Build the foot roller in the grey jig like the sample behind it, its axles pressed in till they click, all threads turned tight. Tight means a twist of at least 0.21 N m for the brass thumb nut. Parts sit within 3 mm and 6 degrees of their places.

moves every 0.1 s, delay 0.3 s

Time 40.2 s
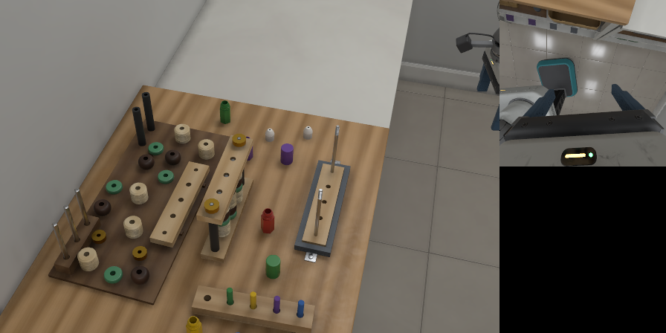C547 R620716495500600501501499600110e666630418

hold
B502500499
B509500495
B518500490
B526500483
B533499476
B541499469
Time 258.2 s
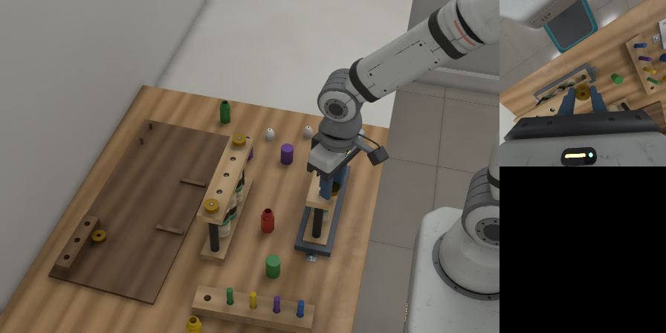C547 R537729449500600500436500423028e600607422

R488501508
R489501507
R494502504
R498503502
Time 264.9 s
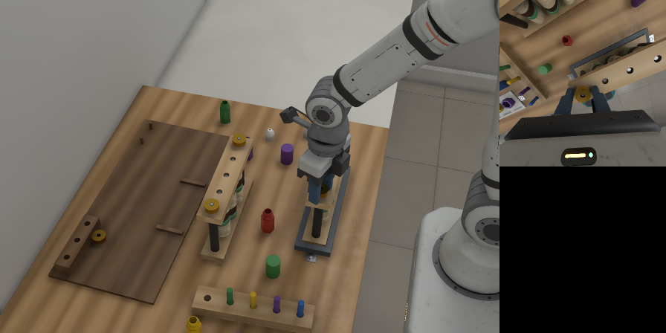C547 R532734452500600500550500586036e591608426

R500500500499446500500
R500500500499446500500
R500500500500446501500
R500500500500446501500
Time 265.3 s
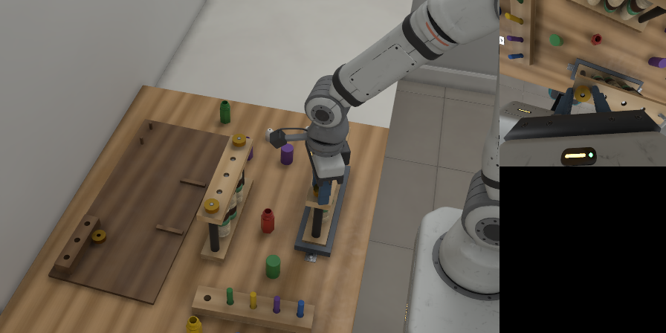C547 R532734452500600500474500597036e591608426

R501500500500445500500
R500500500500445500500
R500500500500446501500
R500499500500450501500
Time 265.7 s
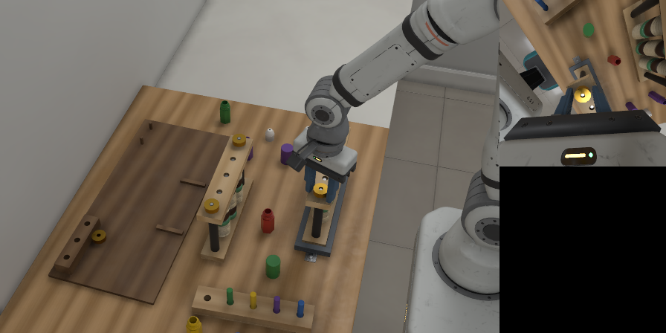C547 R532734452500600500414500551036e591608426

R500499500500468500500
R500500500500487500500
hold
hold
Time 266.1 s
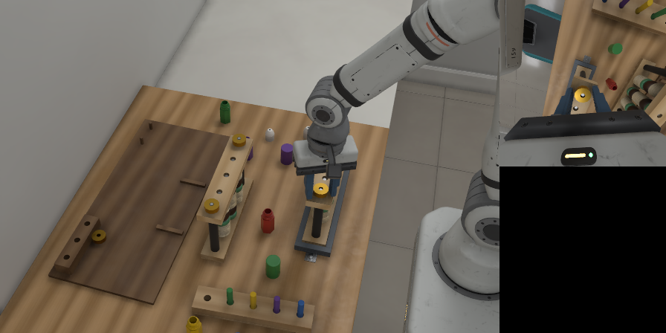C547 R532734452500600500403500477036e591608426

R500500500500501500464
hold
hold
hold
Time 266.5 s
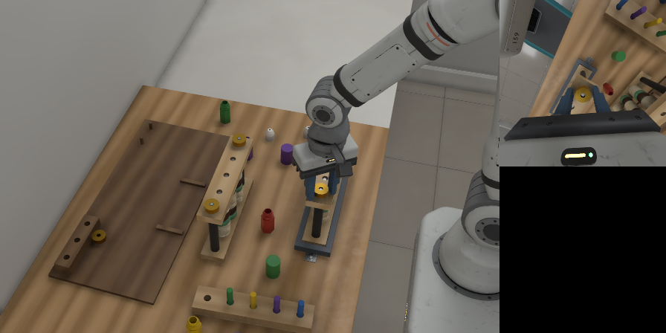C547 R532734452500600500406500465036e591608426

hold
hold
R500499500500503500500
R500499500500522500500
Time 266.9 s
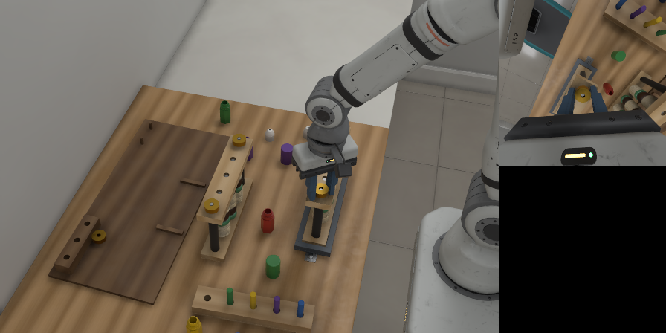C547 R532734452500600500406500466029e591608426

R500499500500543500500
R500499500500554499500
R500499500500555499500
R500499500500556499500
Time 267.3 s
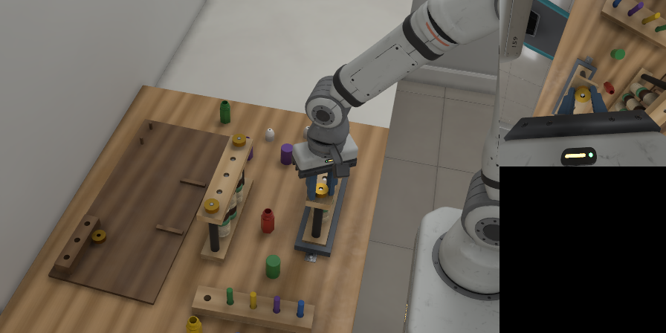C547 R532734452500600500403500478028e591608426

R500499500500556500500
R500499500500556500500
R500499500500556499500
R500499500500556499500
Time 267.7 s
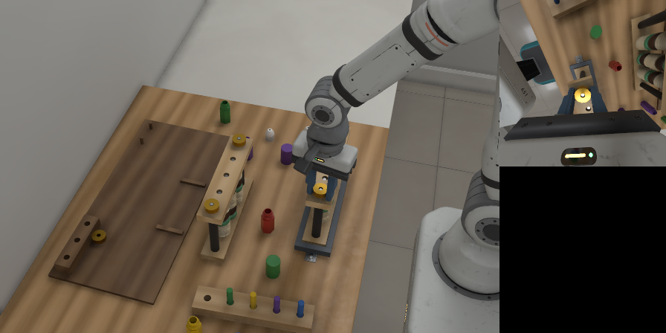C547 R532735452500600500415500553028e591608426

R500499500500556500500
R501499500500556500500
R500499500500556500500
R500499500500556499500
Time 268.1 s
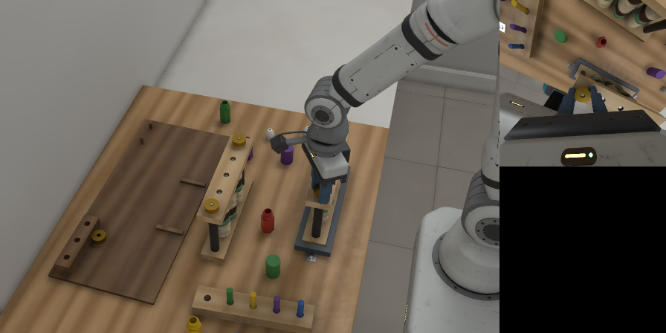C547 R532735452500600500480500598028e591608426

R500499500500556499500
R500499500500556500500
R501499500500556500500
R500499500500556500500
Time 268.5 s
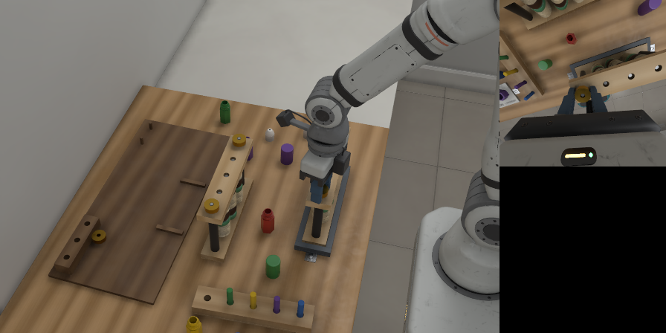C547 R532735452500600500557500582028e591608427

R500499500500556499500
R500499500500556499500
R500499500500556499500
R501499500500556499500
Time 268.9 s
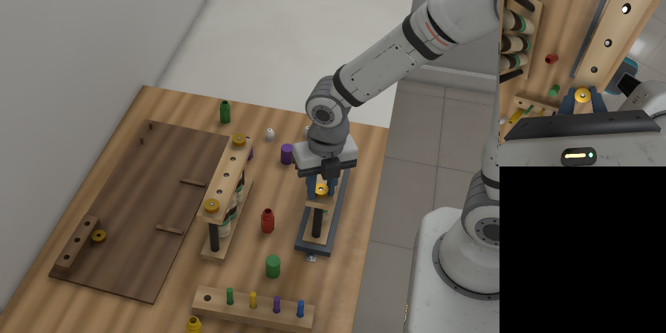C547 R532735452500600500599500516028e591608426

R501499500500556499500
R500499500500556499500
R500499500500556499500
R500499500500556500500
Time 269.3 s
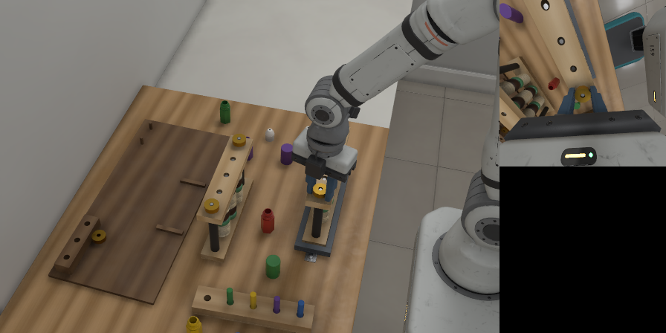C547 R532735452500600500580500440028e591608427

R500499500500552500500
R500499500500534500500
hold
hold
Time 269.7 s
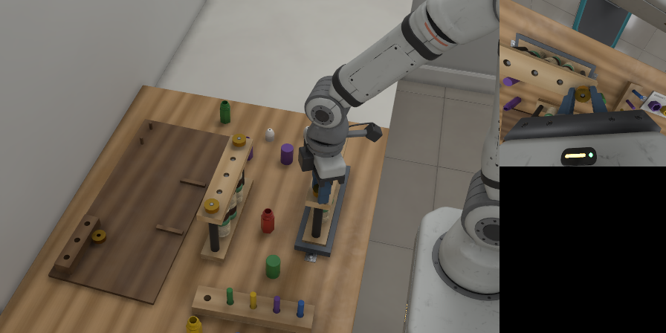C547 R532735452500600500511500401028e591608426

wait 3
R501498500
hold
hold
R500498500
hold
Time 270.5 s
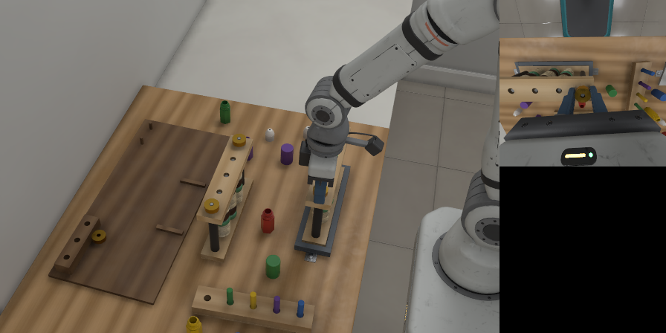C547 R532735452500600500482500402028e591608426

R500498500500501500510
R500498500500501500508
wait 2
R501499500500496500500
R500500500500477500500
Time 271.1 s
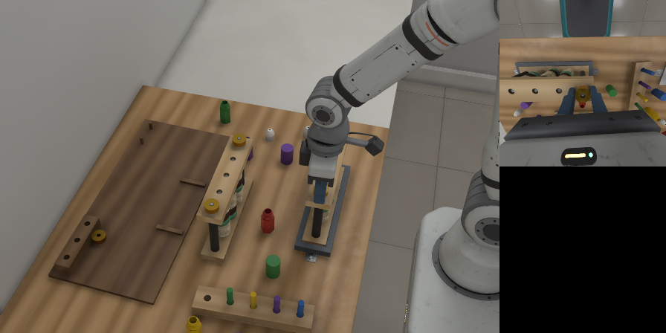C547 R532735452500600500481500402029e591608426

R500500500500456500500
R500500500500445500500
R500500500500443500500
R501500499500443500500
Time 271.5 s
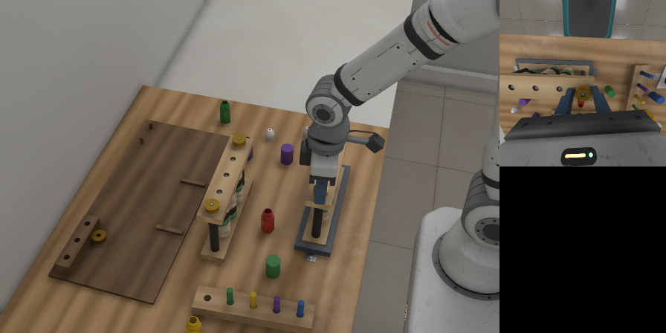C547 R532734452500600500494500400036e592608426

R500500499499443500500
R500500500499443500500
R500500501500443500500
R500500500500443500500
